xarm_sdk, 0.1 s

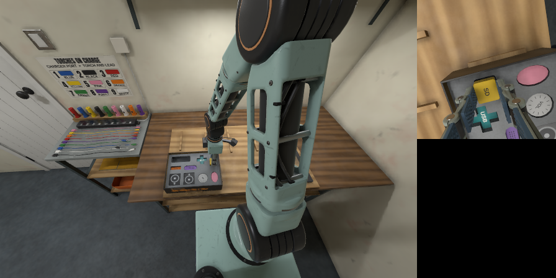R 359 79 102, 0 0 -100, -100 0 0, 35. Base. Camera -4 130 725, 62 -4 -78, -7 -100 0
arm.set_servo_cartesian([359.0, 78.5, 101.6, -179.9, 0.1, -90.3])
arm.set_gripper_position(214)
base.move(0.0, 0.0, 0.0)

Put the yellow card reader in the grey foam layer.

arm.set_servo_cartesian([359.0, 78.5, 97.5, -179.9, 0.1, -90.3])
arm.set_gripper_position(165)
base.move(-0.1, 0.2, 0.0)
